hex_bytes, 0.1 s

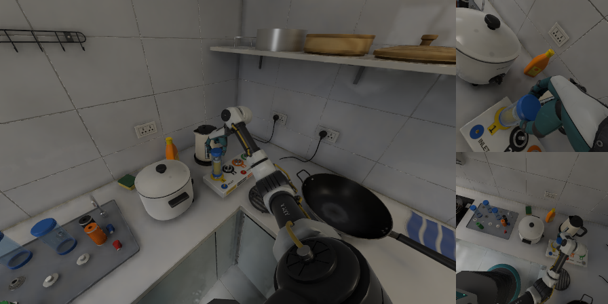R -44 451 633, -1 100 -1, -93 0 36, 50, tips 16 14 124, 24 79 126, 7 78 125, -10 43 56, -22 42 51. Base. Head -45 34. Camera 1465, 1 58 81, 100 -2 0

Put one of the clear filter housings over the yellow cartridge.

80280482E800800800A3F800800800800800800800800800800800800800800800800800800800800
